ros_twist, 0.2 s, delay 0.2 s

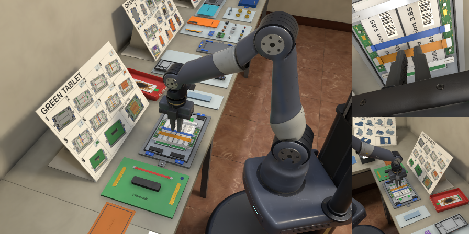R 388 -212 834, 0 0 -100, -86 50 0, 13. Camera 540 626 1673, -13 -72 -68, -98 18 0

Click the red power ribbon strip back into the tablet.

twist: {linear: {x: 0.074, y: 0.206, z: 0.009}, angular: {x: 0.00, y: 0.00, z: 0.00}}
gripper: {position: 0.013}
